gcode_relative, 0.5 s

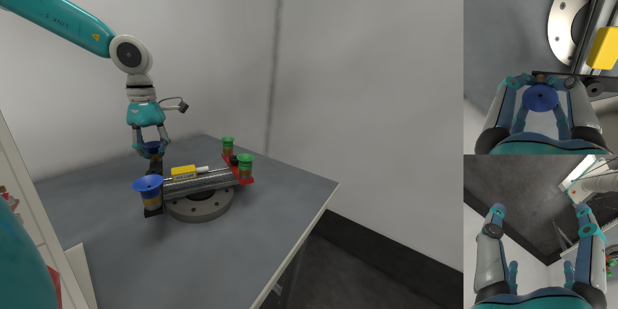R 492 -310 360, 0 0 -100, 0 100 0, 126, tips 0 -73 123, 72 0 123, 0 72 123, -72 0 123. L 313 476 107, 1 1 -100, 36 -93 -1, 24, tips 0 19 123, 19 0 123, 0 -19 124, -19 0 123. Base. Head 41 25. Camera 146 61 287, 68 60 -43, 66 -75 0

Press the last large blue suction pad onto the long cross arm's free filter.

T2 G91 G1 X0.5 Y-0.4 Z-0.5 A0.0 B0.0 C0.0 S51.4
T2 M100 (thumb) 0.0 20.1 1.8
T2 M100 (index) 21.1 0.0 2.3
T2 M100 (middle) 0.0 -21.4 2.2
T2 M100 (ring) -21.1 0.0 2.8
